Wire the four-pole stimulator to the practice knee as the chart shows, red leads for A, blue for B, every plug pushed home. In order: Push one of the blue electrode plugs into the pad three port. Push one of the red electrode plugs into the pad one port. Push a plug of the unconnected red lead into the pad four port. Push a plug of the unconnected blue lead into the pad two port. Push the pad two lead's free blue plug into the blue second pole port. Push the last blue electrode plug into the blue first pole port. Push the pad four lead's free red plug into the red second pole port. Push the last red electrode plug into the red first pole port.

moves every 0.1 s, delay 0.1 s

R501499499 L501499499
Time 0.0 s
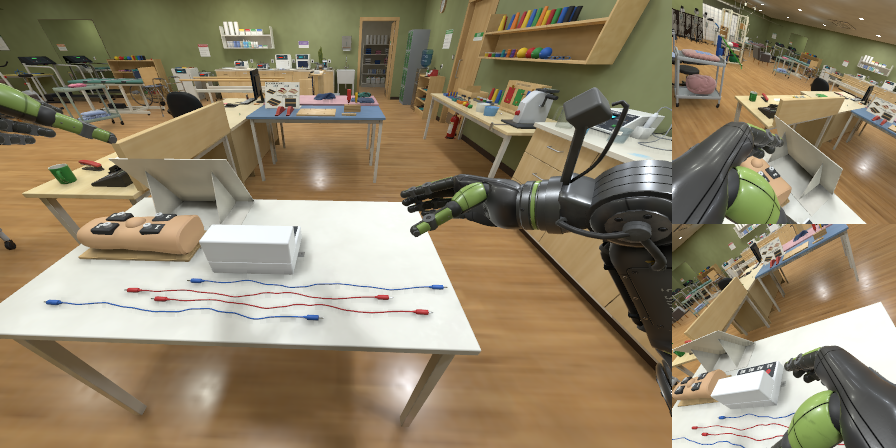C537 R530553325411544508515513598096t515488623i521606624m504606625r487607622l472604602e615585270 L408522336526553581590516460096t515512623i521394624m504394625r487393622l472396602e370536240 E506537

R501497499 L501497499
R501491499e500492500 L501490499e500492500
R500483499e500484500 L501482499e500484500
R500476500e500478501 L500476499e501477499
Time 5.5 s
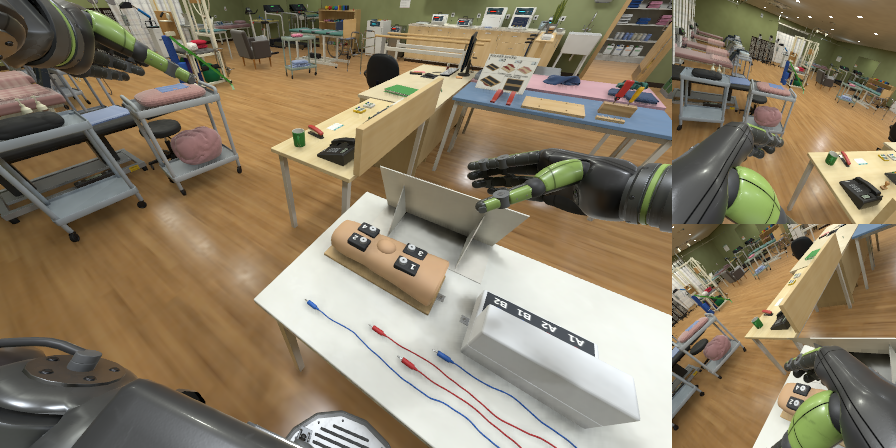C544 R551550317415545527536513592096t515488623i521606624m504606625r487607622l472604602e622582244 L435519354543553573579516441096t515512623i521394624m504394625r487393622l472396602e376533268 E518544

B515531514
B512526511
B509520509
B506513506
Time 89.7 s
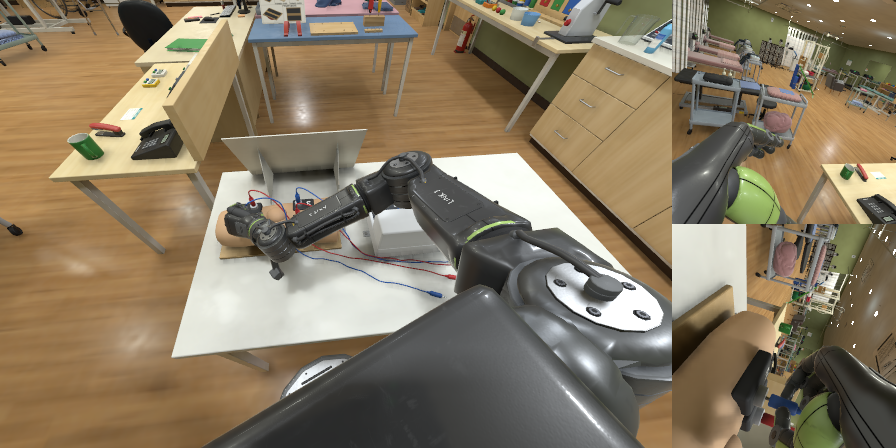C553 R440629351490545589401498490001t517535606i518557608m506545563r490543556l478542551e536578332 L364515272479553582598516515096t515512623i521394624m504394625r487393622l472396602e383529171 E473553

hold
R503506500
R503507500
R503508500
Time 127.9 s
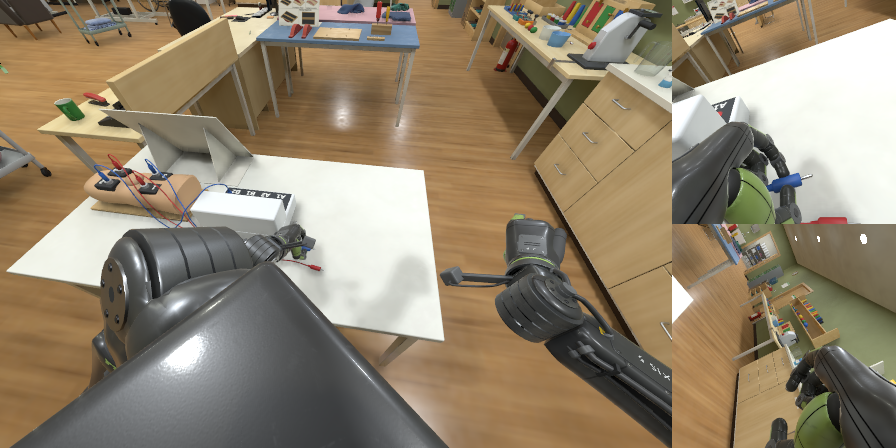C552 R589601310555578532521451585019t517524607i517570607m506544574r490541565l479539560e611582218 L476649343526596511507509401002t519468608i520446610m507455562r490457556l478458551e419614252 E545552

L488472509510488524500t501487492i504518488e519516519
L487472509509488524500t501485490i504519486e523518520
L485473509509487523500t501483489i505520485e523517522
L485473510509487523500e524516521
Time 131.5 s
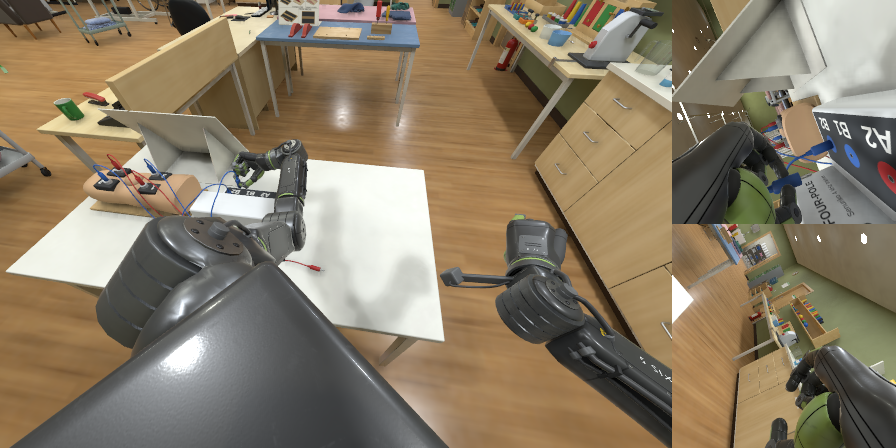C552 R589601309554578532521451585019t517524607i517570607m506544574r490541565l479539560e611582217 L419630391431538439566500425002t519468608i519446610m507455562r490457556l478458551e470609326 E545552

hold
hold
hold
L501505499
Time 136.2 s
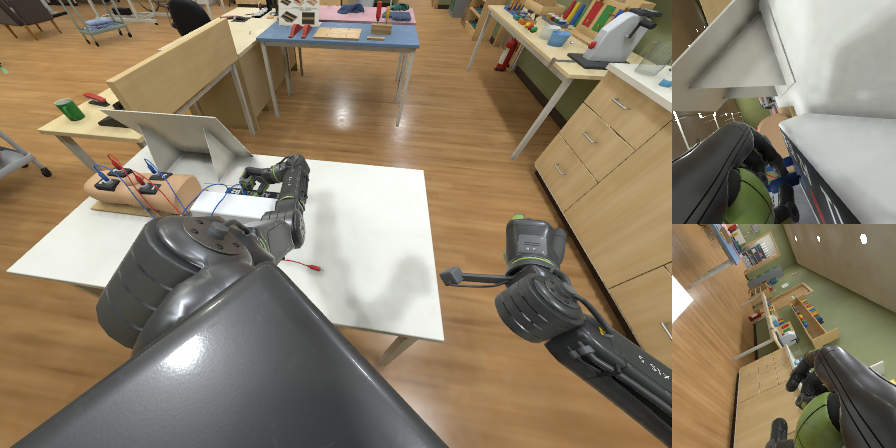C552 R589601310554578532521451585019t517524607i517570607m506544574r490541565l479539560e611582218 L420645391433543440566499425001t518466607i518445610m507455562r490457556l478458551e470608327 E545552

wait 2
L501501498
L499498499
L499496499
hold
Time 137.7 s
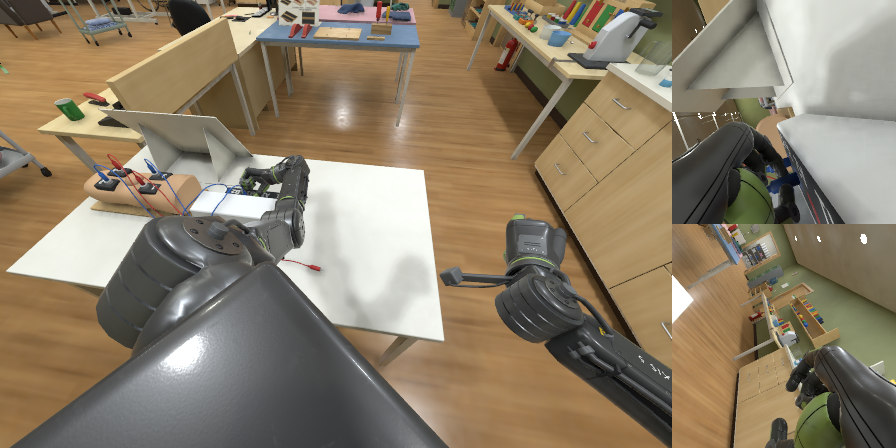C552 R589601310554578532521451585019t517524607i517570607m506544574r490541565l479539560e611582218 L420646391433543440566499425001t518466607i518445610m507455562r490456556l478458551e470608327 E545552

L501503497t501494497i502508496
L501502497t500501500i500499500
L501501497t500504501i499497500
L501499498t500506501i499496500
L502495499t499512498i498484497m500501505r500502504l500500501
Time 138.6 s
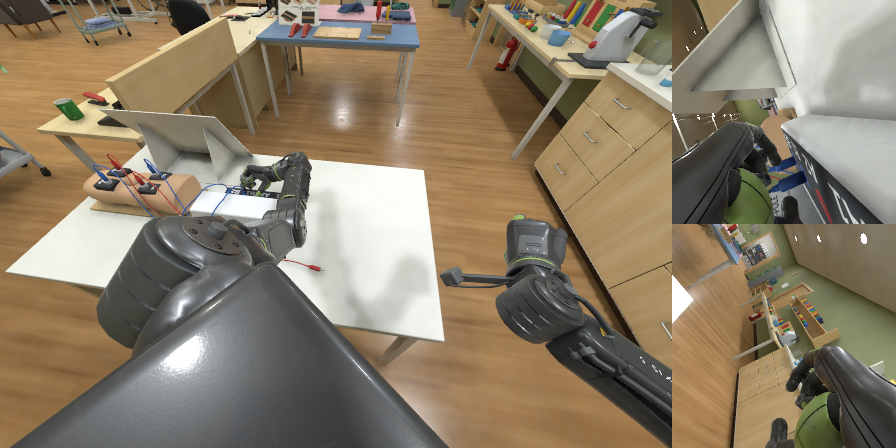C552 R589601309554578532521451585019t517524607i517570607m506544574r490541565l479539560e611582217 L422643392433543440566498425020t517478607i517428608m507457570r490458560l478460555e471608327 E545552

L513478519514506493500r500501505
L516472522522510489500i500501500l500500502
L517467521527514486500
L513469510528516484500e513520473
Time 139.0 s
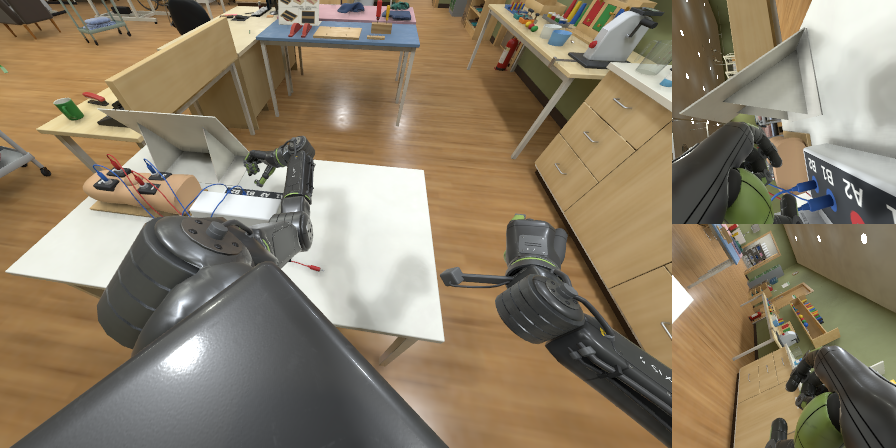C552 R589601309554578532521451585019t517524607i517570607m506544574r490541565l479539560e611582217 L428633402434564461557510419018t517476606i517429608m507456574r490460566l478460558e474609325 E545552

L508474498526517483500e509523467
L502479485524518483500l501500501e494528461
L497484473521520484500e477532452
L495486464518523486500e471530446
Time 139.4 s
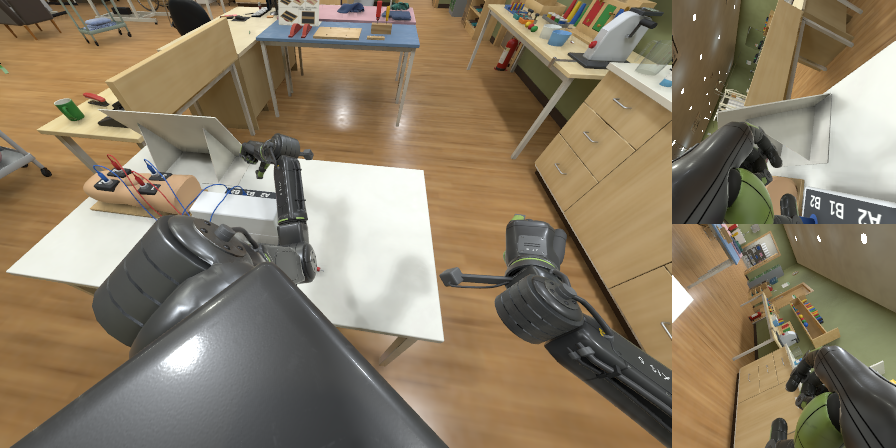C552 R589601309554578532521451585019t517524607i517570607m506544574r490541565l479539560e611582217 L432624400451587511537532413018t517476606i517430608m507456574r490460566l479460559e473623305 E545552

L496486454514526488500e466524440
L499487446510528491500e457518435
L502490441505530493500
L506495439499532495500
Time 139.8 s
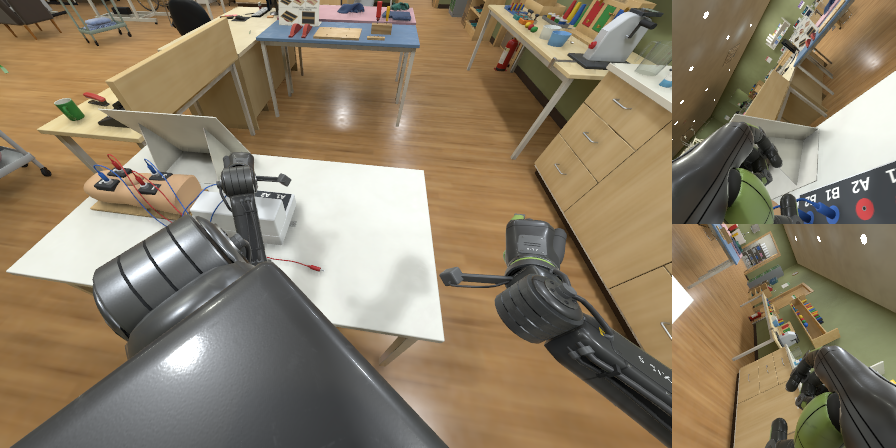C552 R589601310554578532521451585019t517524607i517570607m506544574r490541565l479539560e611582217 L432619383471588539509543410018t517476606i517430608m507456574r490460566l479460560e461630286 E545552

L508501439492532495500
L508509440487531494500
L502517443483528492500
L494524446479525489500l500501500e462476469
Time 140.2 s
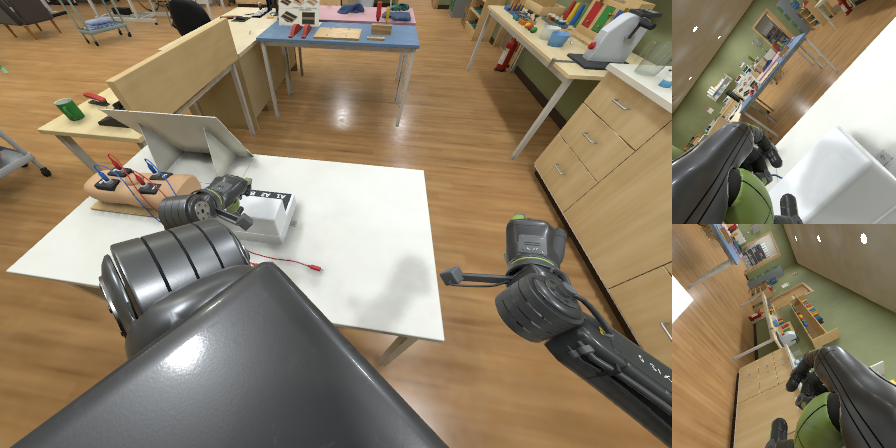C552 R590601310554578532521451585019t517524607i517570607m506544574r490541565l479539560e611582218 L437621358496593535470533410018t517476606i517430608m507456574r490460566l479460560e438626260 E545552

L485532453476520484500e469479482
L479540463474513480500e475484494
L480546474474508479500e482491505
L487548483476504479500
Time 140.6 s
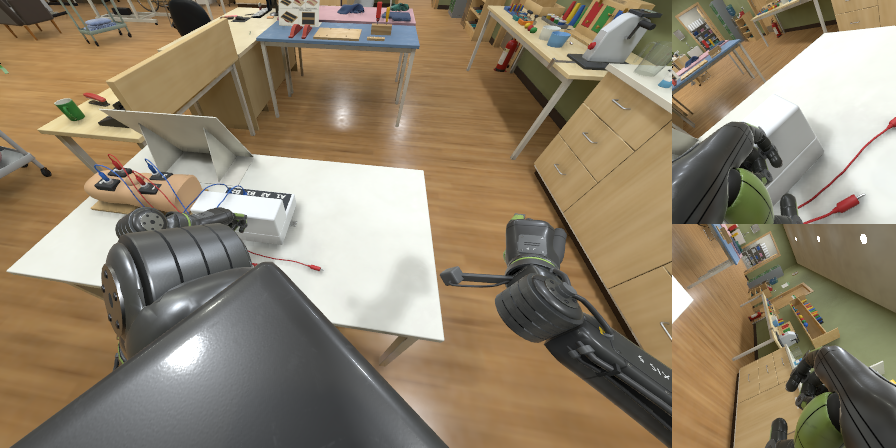C552 R590601310554578532521451585019t517524607i517570607m506544574r490541565l479539560e611582218 L431639337528596495451510413018t517476606i517430608m507456574r490460566l479461560e423617251 E545552

L495541490481501483500
L502531494486500488500
L504517496492500493500
L502506498
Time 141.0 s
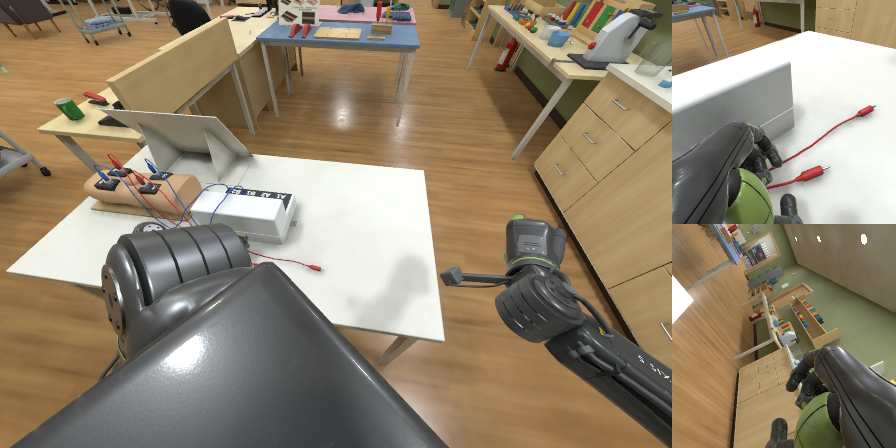C552 R590601310555578532521451585019t517524607i517570607m506544574r490541565l479539560e611582217 L431653334546585475451501413018t517476606i517430608m507456574r490460566l479461560e422617256 E545552

hold
hold
hold
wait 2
L501500500
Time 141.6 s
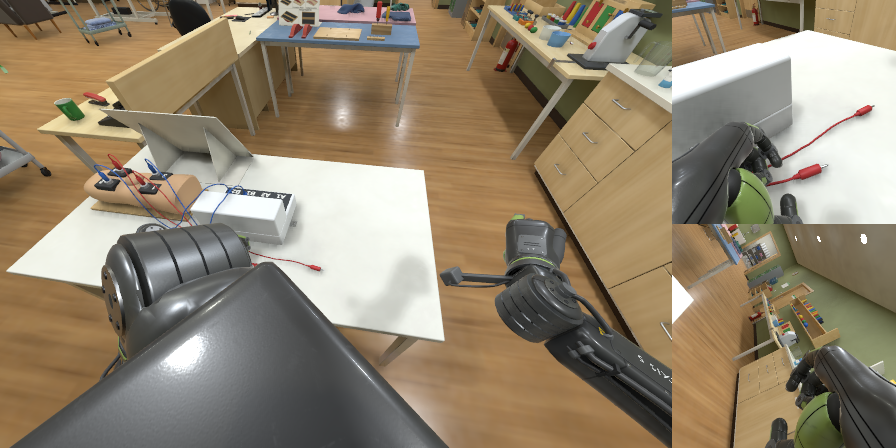C552 R590601310555578532521451585019t517524607i517570607m506544574r490541565l479539560e611582218 L431653334546585475451501413018t517476606i517430608m507456574r490460566l479461560e422617257 E545552

hold
hold
L502500499
L509504499500499500500
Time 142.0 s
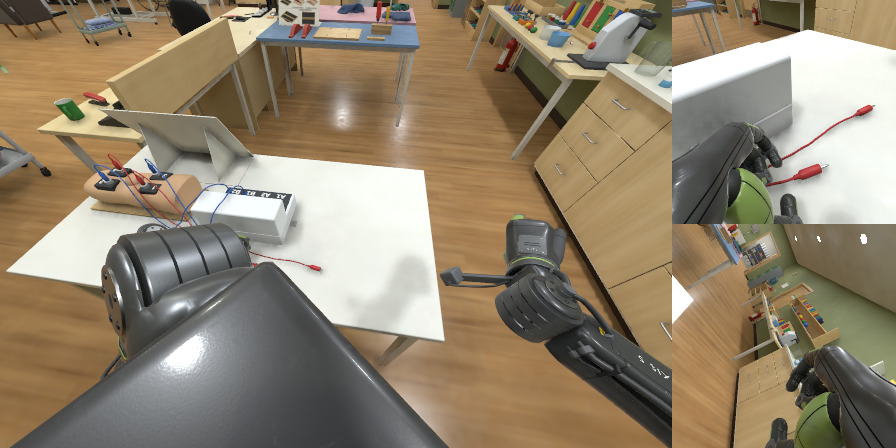C552 R590601310555578532521451585019t517524607i517570607m506544574r490541565l479539560e611582218 L431654334546585475451501413018t517476606i517430608m507456574r490460566l479461560e422617257 E545552

L516509500500497500500
L521513501500497500500
L522514501500498500500
L517514499
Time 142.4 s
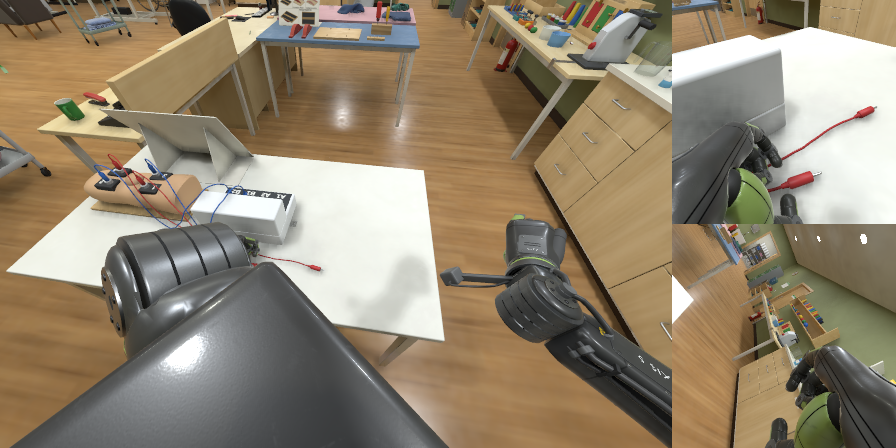C552 R590601310554578532521451585019t517524607i517570607m506544574r490541565l479539560e611582218 L439659334547585476454500411018t517476606i517430608m507456574r490460566l479461560e428620255 E545552

L510513497500499500500
L505511496
L503508497
L502504498
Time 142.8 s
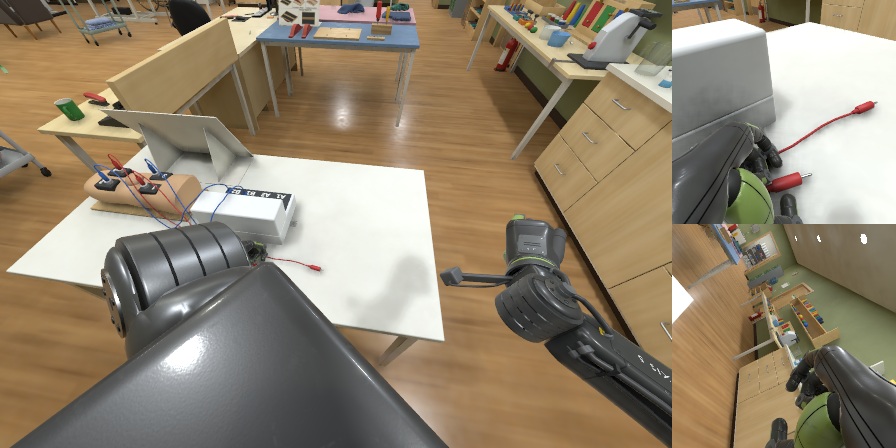C552 R590601310555578532521451585019t517524607i517570607m506544574r490541565l479539560e611582218 L442664334548585477455500411018t517476606i517430608m507456574r490460566l479461560e430621254 E545552

hold
hold
hold
hold
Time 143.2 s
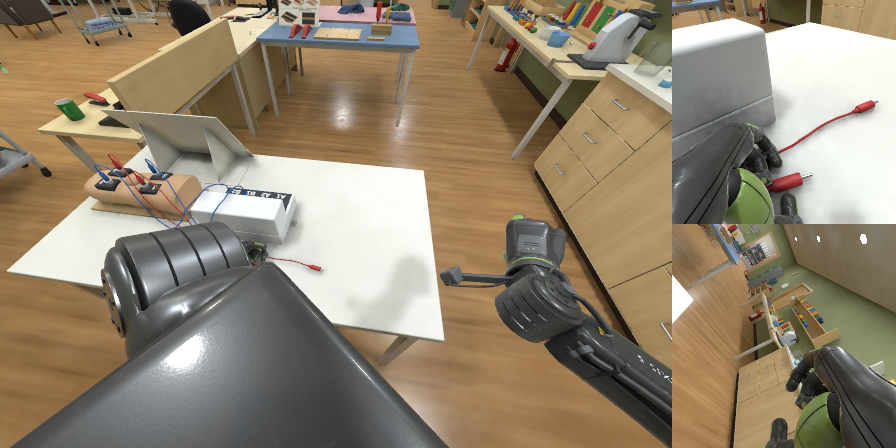C552 R590601310554578532521451585019t517524607i517570607m506544574r490541565l479539560e611582218 L442664334547585477455501410018t517476606i517430607m507456574r490460566l479461560e430622254 E545552

hold
L501501498t500495501i500505501
L501499498
Lt500496500
L501499499t500498500i501506500
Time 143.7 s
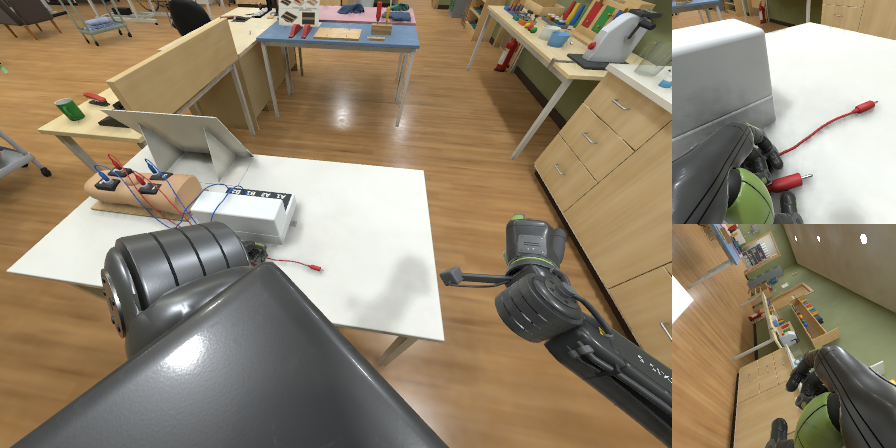C552 R590601310554578532521451585019t517524607i517570607m506544574r490541565l479539560e611582218 L442664334547585477455501411012t517472607i517434608m507456574r490460566l479461560e430621254 E545552

hold
Lt500498500i501506500
Lt500497500i500506500
Lt500497500i500506500
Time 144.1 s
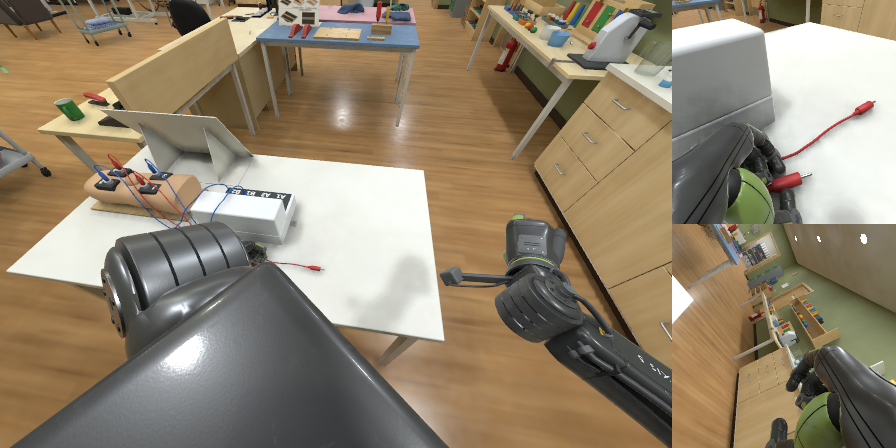C552 R590601310554578532521451585019t517524607i517570607m506544574r490541565l479539560e611582218 L442664334548585477455500411007t517470607i518440609m507456574r490460566l479461560e430621254 E545552

Lt501497500i501506500
Lt501499499i501503498
Lt501494497i502507496m500500498r500500498l500499498
Lt501489495i502512493m500500497r500500497l501500497
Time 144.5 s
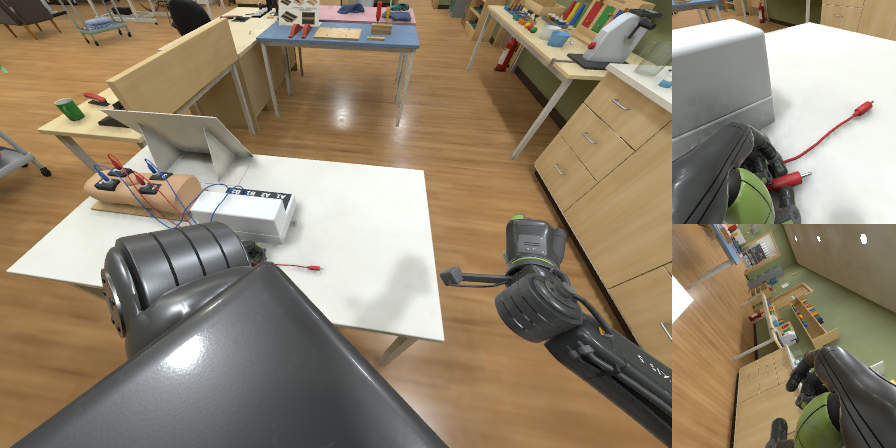C552 R590601310554578532521451585019t517524607i517570607m506544574r490541565l479539560e611582218 L442663334548585476455500411004t518468607i519443609m507456574r490460566l479461560e430621254 E545552

Lt501487494i502512493m500500497l501500497
Li502512493m500500497r500500497l501499497
L500499499m500500497r500500497l501500498
Lm500500497r500500497l500500498
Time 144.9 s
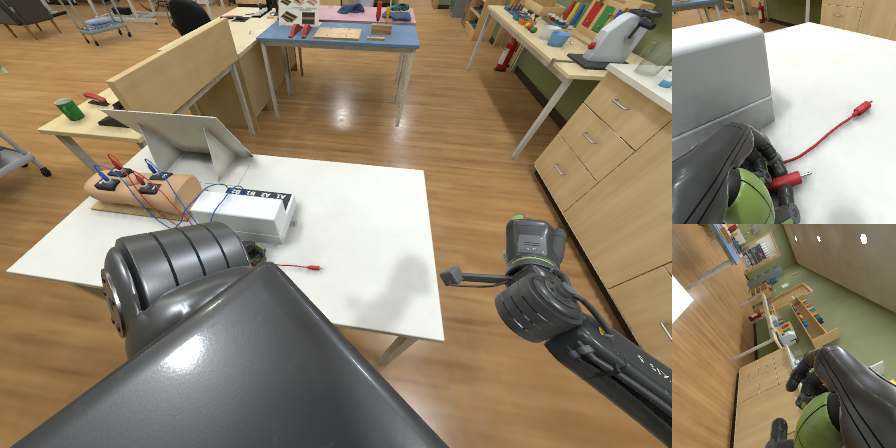C552 R590601310554578532521451585019t517524607i517570607m506544574r490541565l479539560e611582218 L442664334548585476455500411001t518467606i519444608m507456570r490460562l479460556e430621254 E545552

Li503513493m500500497r500500497l500500498
hold
Lt501488494i503513492m500500497r500499497l500499498
hold
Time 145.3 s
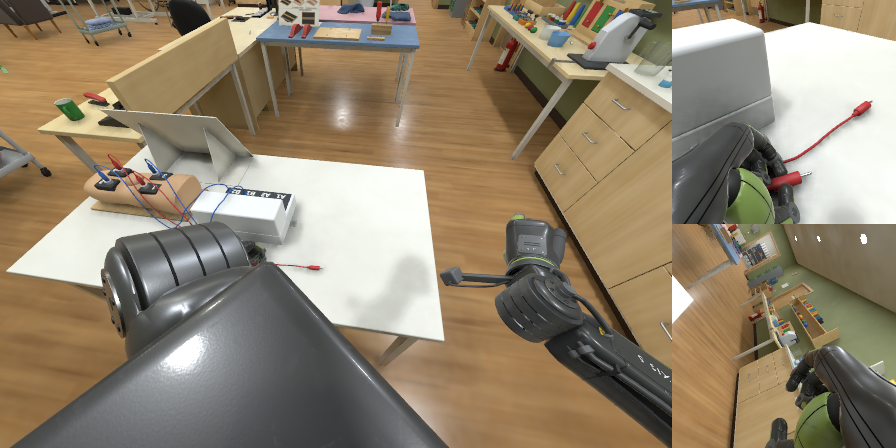C552 R590601310554578532521451585019t517524607i517570607m506544574r490541565l479539560e611582218 L442663334548585476455500411001t518466606i518444609m507456567r491460559l479460553e430621254 E545552

L500499499t502484491i504517489m500500497
L500497499t502483490i504518488m500499498r499499499l500499499
L500494499
L501489499t502482490m500499499r499499499
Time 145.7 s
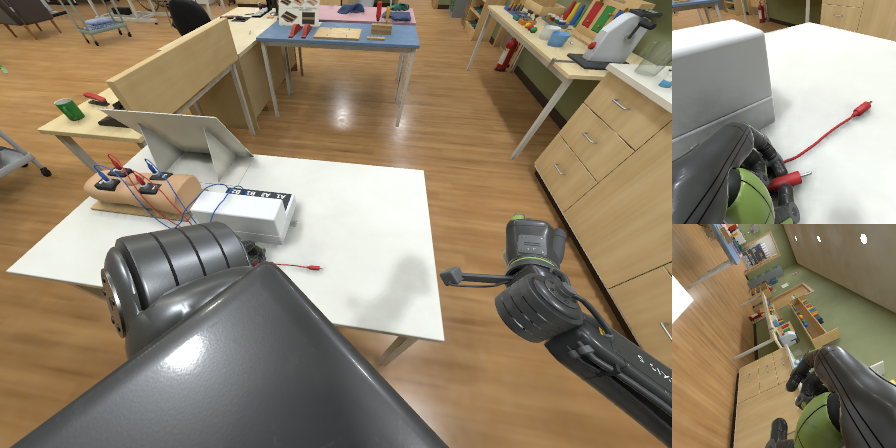C552 R590601310554578532521451585019t517524607i517570607m506544574r490541565l479539560e611582218 L442663333548585476455500411001t518466606i518444609m507455563r490459557l478459552e430621253 E545552

L501483499
L500477499
L497472501r500498499
L491469504501500501500e490496506
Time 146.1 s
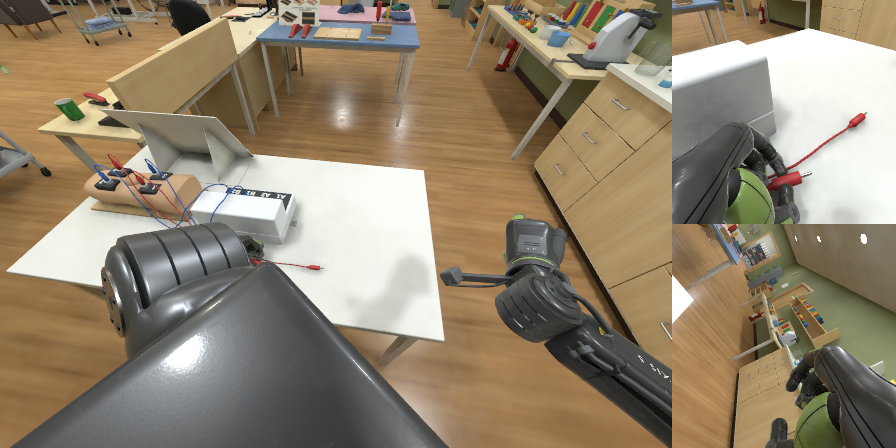C552 R590601310555578532521451585019t517524607i517570607m506544574r490541565l479539560e611582218 L442655333548585476455500411002t518466607i518444609m507455563r490458556l478459551e428620253 E545552

L482463509504499502500
L473457514508498504500
L468453518512497507500
L467453520514496508500
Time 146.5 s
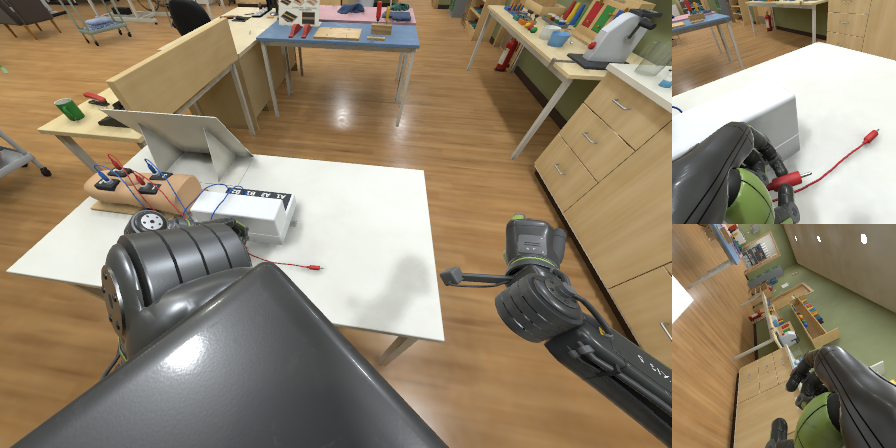C552 R590601310554578532521451585019t517524607i517570607m506544574r490541565l479539560e611582218 L433639339544589485457506410002t518466607i518444609m507455563r490457556l478459551e422617256 E545552

L471454521516495509500
L476457522518493510500
L485460523519491510500e503504508
L495464522520488511500
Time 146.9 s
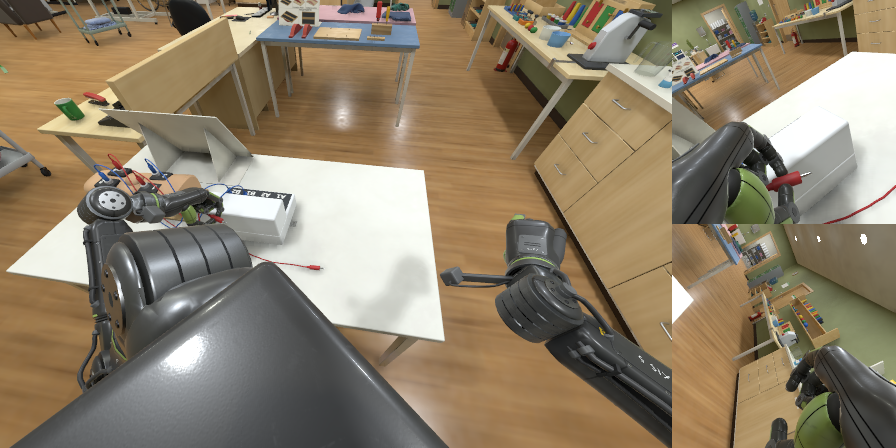C552 R590601310555578532521451585019t517524607i517570607m506544574r490541565l479539560e611582218 L420620349531594511463523410002t518466607i519444609m507455563r490457556l478459551e416614260 E545552

L508471521519485512500
L520478519517482512500
L529486518513481512500
L535494516509481512500e540522510
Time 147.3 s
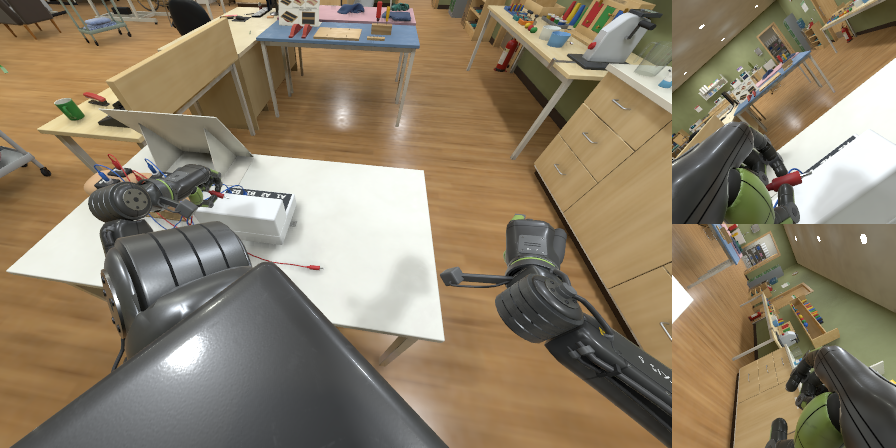C552 R590601310555578532521451585019t517524607i517570607m506544574r490541565l479539560e611582218 L424609359508591540479541411002t518466607i519444609m507455563r490457556l478459551e424619261 E545552

L537500515505481512500e547523517
L535504514501481512500
L533507513497481513500e540513526
L529510515493480514500e536508532
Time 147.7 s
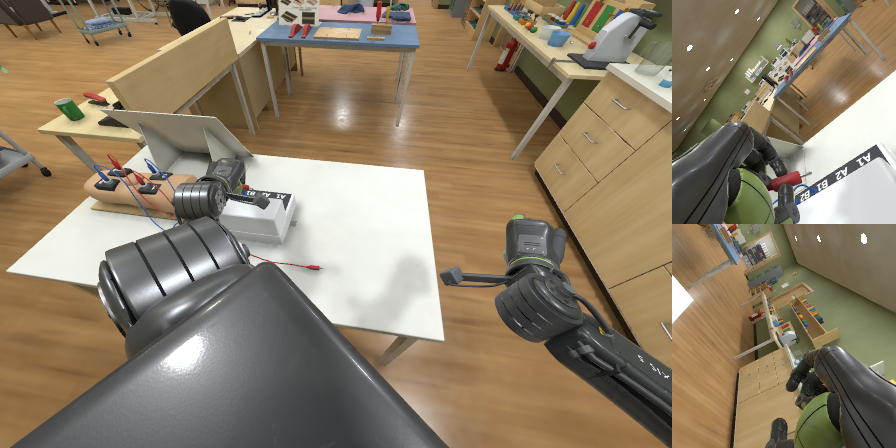C552 R589601310554578532521451585019t517524607i517570607m506544574r490541565l479539560e611582218 L438609366481588543497543410002t518466607i519444609m507455563r490457556l478459551e442628267 E545552

L525513517490480515500
L518515519488481516500
L511516520486482517500
L503516521484483518500
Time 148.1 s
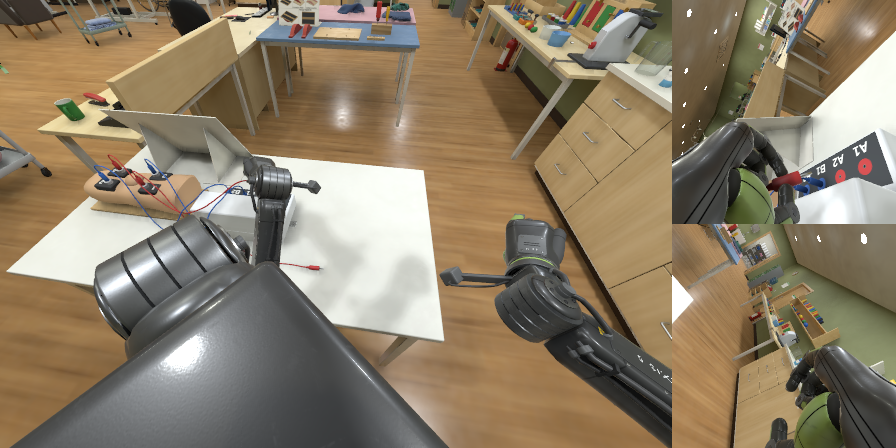C552 R589601310554578532521451585019t517524607i517570607m506544574r490541565l479539560e611582218 L447617375449584515518528406002t518466607i519444609m507455563r490457556l478459551e460630287 E545552

L496517522484484518500
L488518522483486518500
L481518522483488518500
L478516521484489517500
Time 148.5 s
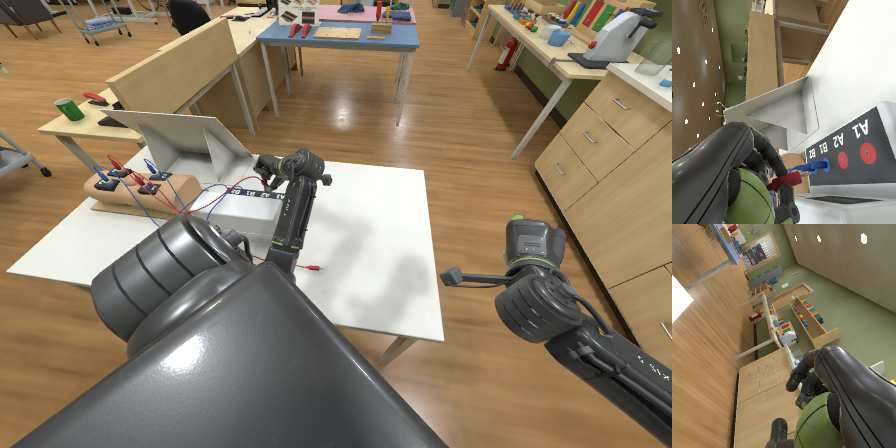C552 R589601310554578532521451585019t517524607i517570607m506544574r490541565l479539560e611582217 L443624382430570485532512406002t518466607i519444609m507455563r490457556l478459551e464626299 E545552

L478515519485491516500
L483513513488493513500
L490510506491496509500
L495505501495498505500
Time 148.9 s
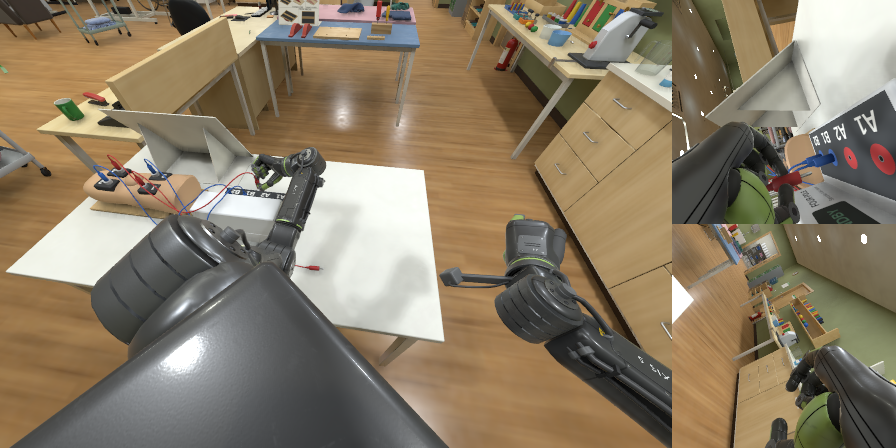C552 R589601309554578532521451585019t517524607i517570607m506544574r490541565l479539560e611582217 L435630389420548463543501410002t518466607i519444609m507455563r490457556l478459551e464620311 E545552

hold
hold
hold
L500506499
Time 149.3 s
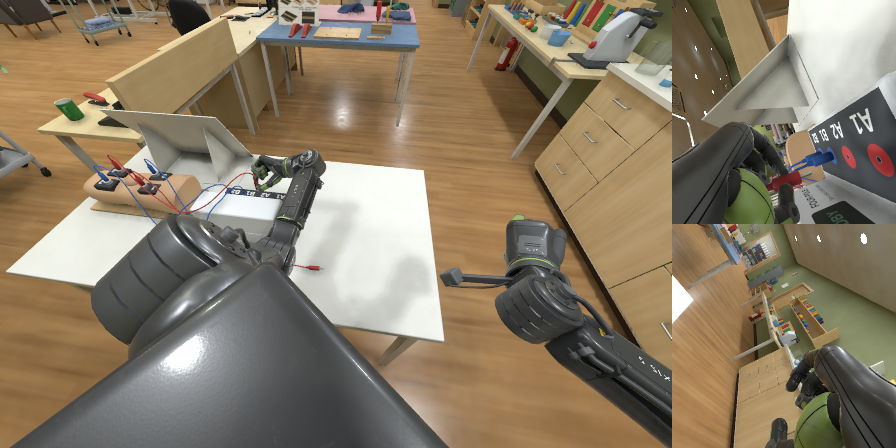C552 R589601309554578532521451585019t517524607i517570607m506544574r490541565l479539560e611582217 L434630389419544461544500410002t518466607i519444609m507455563r490457556l478459551e464619313 E545552

L500513500
L499515499
L499513499
L500511499500500501500
